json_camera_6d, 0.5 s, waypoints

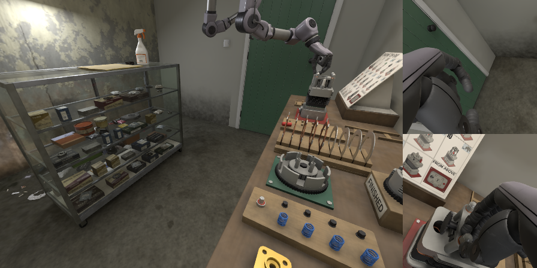R 607 -325 873, -1 89 46, 76 31 -57, 8, tips 13 34 124, 21 59 125, 5 56 124, -12 43 55, -28 40 50. L 426 -750 1339, -1 89 46, -94 14 -30, 13, tips 15 -27 109, 23 -66 110, 5 -43 74, -11 -40 66, -27 -37 59. Base. Camera 1143, 1 -89 -46
{"right": {"position": [0.607, -0.325, 0.873], "rotation": [0.649, -0.342, 0.680, 0.761, 0.306, -0.572], "gripper": 0.008, "thumb": [0.013, 0.034, 0.124], "index": [0.021, 0.059, 0.125], "middle": [0.005, 0.056, 0.124], "ring": [-0.012, 0.043, 0.055], "little": [-0.028, 0.040, 0.050]}, "left": {"position": [0.426, -0.750, 1.339], "rotation": [0.331, 0.435, -0.837, -0.943, 0.143, -0.299], "gripper": 0.013, "thumb": [0.015, -0.027, 0.109], "index": [0.023, -0.066, 0.110], "middle": [0.005, -0.043, 0.074], "ring": [-0.011, -0.040, 0.066], "little": [-0.027, -0.037, 0.059]}, "base": [0.000, 0.000, 0.000]}

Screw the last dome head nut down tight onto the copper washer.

{"right": {"position": [0.608, -0.325, 0.874], "rotation": [0.307, -0.433, 0.847, 0.952, 0.149, -0.269], "gripper": 0.020, "thumb": [0.014, 0.027, 0.124], "index": [0.023, 0.066, 0.125], "middle": [0.005, 0.066, 0.124], "ring": [-0.012, 0.042, 0.058], "little": [-0.028, 0.039, 0.053]}, "left": {"position": [0.426, -0.750, 1.340], "rotation": [0.331, 0.435, -0.837, -0.943, 0.143, -0.299], "gripper": 0.013, "thumb": [0.015, -0.027, 0.108], "index": [0.023, -0.066, 0.110], "middle": [0.005, -0.043, 0.074], "ring": [-0.012, -0.040, 0.065], "little": [-0.027, -0.038, 0.059]}, "base": [0.000, 0.000, 0.000]}
